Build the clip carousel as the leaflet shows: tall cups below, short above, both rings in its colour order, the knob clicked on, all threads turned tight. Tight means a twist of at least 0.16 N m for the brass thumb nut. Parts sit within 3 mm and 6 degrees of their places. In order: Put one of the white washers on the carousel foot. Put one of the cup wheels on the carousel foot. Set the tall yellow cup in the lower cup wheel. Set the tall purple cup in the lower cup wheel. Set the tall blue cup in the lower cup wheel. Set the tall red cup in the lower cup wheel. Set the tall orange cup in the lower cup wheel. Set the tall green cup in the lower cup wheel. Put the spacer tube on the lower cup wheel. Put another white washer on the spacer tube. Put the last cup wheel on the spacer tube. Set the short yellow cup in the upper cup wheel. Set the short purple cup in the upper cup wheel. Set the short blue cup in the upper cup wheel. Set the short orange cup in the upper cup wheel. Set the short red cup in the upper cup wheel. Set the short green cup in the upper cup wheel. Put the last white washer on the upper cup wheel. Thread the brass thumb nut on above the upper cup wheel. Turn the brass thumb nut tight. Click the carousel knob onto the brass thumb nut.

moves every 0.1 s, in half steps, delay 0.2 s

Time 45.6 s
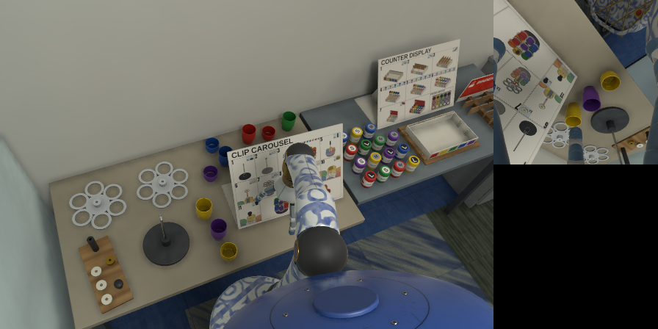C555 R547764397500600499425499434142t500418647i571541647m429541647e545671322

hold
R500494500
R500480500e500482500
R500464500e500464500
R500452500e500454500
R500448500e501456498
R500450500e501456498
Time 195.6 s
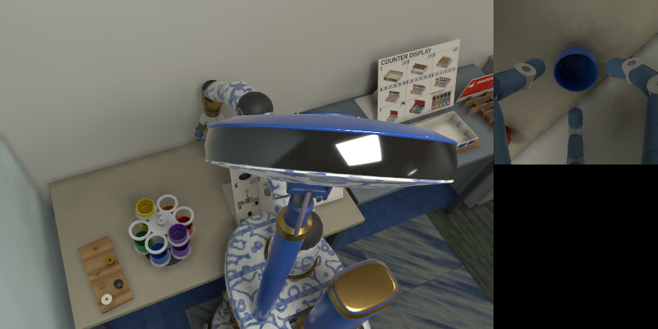C555 R489807494500600499447501585070t500457647i537521647m463521647e520699434

hold
hold
R500516500500498500500t500503500i497498500m503499500
R500532500t500505500i496497500m505498500
R500536500500498500500t500505500i495497500
R500528500t500505500i495497500m504497500
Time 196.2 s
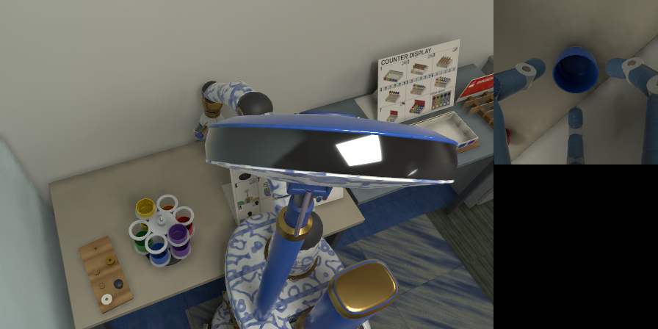C555 R489809494500600499446500584069t500458647i536521647m463521647e520700435

R500516500t500505500i495497500m504497500
R500508500t500505500i495497500m505497500
Rt500505500i495497500m505497500
R500498498500502500500t500501500i499500500m501500500
R498488494t500504499i495497498m505497498
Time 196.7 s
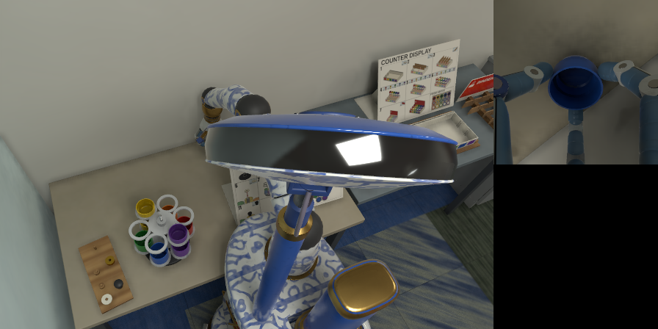C555 R489815494500600499445501584053t500466647i529517647m470517647e519704436

R495476484t500507498i490494497m509494497
R490464460500496500500t500510497i488493496m512493496
R485456437500492500500
R480446413500490500500
R475440399500488500500
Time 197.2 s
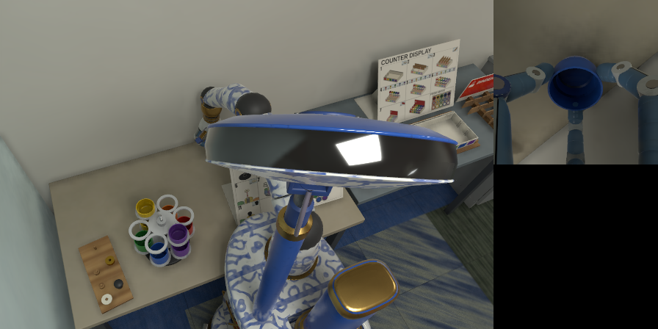C555 R487811490499600499445500584049t500467647i528516647m471516647e519699433

R473436391498486498500
R471434387498486498500
R471432387498484500500
R471432389498484500500
R471432391498484498500
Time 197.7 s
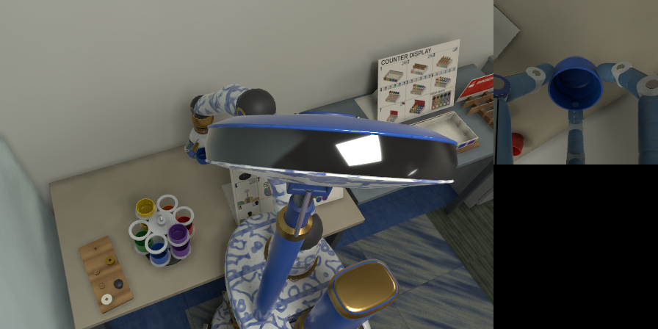C555 R481795464500600500436500577049t500467647i528516647m471517647e519679416

R469432391498484498500
R469430391498482498500
R469430391498482498500
R469432391496482498500
R467434393496480500500
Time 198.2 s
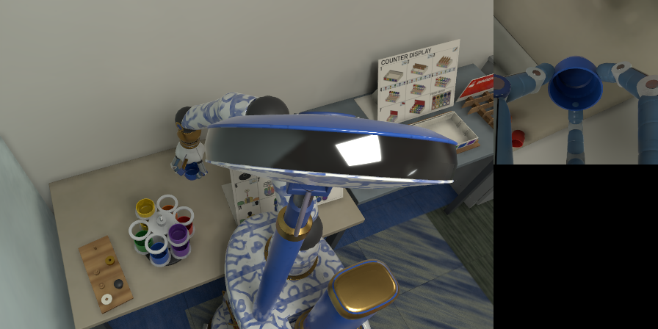C555 R473777435500600501425499566049t500467647i528516647m471517647e524664395

R463436390498478500500
R461442386498478498500
R459454382498476498500
R459468382498476500500
R459492386498478500500
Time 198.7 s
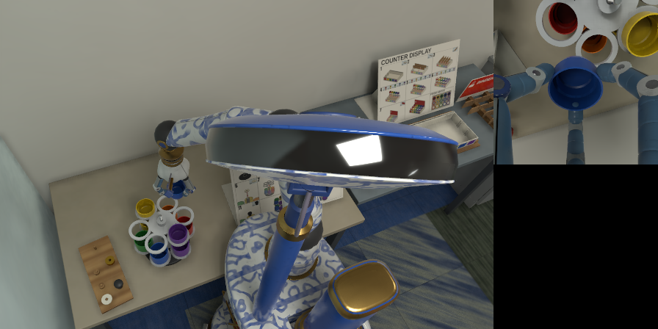C555 R465761406500600500414500552049t500467647i528516647m471517647e531658381

R461516396498480500500
R468542417498482500500
R479558439498488500500
R488560464498494500500
R495548484
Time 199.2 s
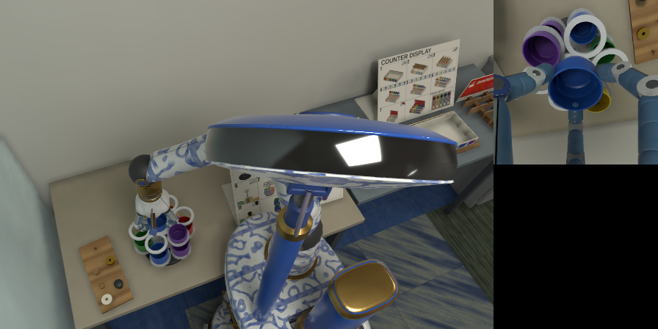C555 R455761379501600500406500534049t500467647i528516647m471517647e526659376

R500526496
hold
R500500500
hold
R500502502
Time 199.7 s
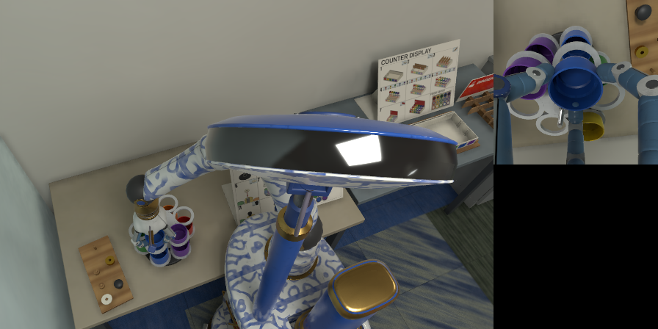C555 R453771374501600500405501532049t500467647i528516647m471517647e520662377

R500510502
R498518502498500500500
R498518500
R498514500
R500512500
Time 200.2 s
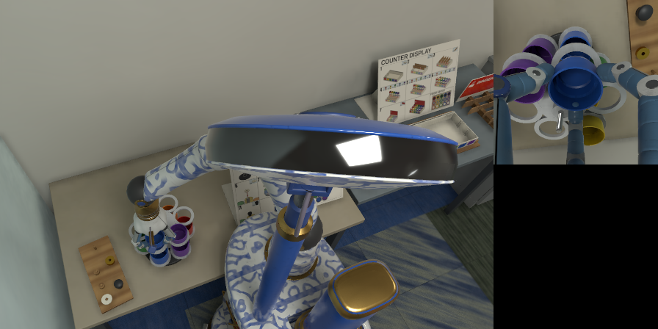C555 R453774374501600499405501532049t500467647i528516647m471517647e518662378

R500512500
R500516500
R500516500
R500514500
R502510500
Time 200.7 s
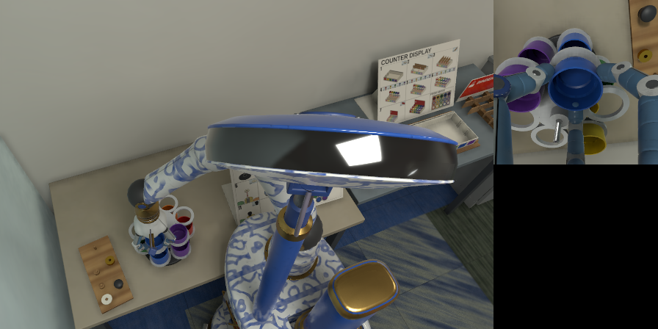C555 R453778374501600499405501532049t500467647i528516647m471517647e516664379

hold
hold
hold
Rt500504498i495496498m506497498
Rt500500499i499500500m501500500
R500500500500502500500t500499500i501501500m499500500
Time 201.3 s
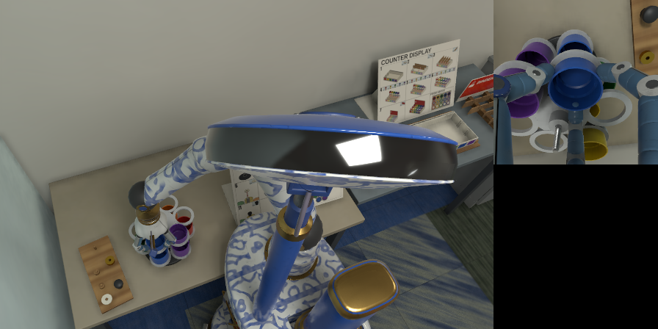C555 R453779374501600499405501532049t500467647i528516647m471517646e515664379

R500498500t500499500i501501500m498501500
R500484500t500498501i502501500m498501500
R500466502t500497500i502501500m498501500
R503448512t500492500i507504500m493504500
R503436524500502500500i507504500m494503500
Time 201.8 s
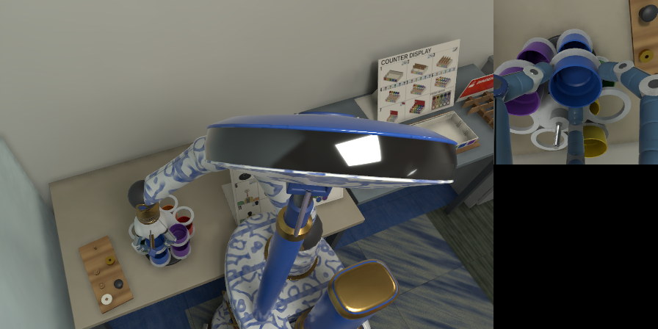C555 R453777374501600499405501533055t500465647i530517647m469518647e516664379

R506438550500504500500
R511450576500506498500
R516466599500508498500m499501500
R521480615500508500500
R527492621502508500500
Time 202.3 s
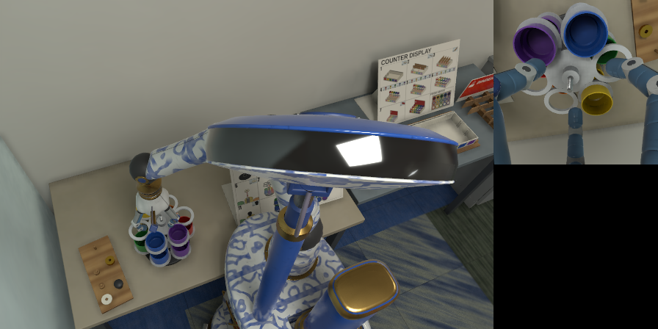C555 R455763386500600498407501536069t500457647i537521647m463521647e524660379

R531502621502508498500
R535510619502510498500
R539514616502510500500
R545518614502508500500
R549522612502508500500
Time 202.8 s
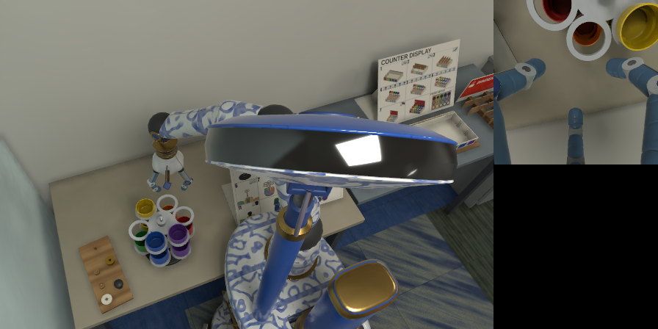C555 R462763418501600498410501543070t500457647i537521647m463522647e527661387

R553526612502508500500
R557528606502508500500
R563532601502510500500
R568534597502510500500
R574536593502508500500
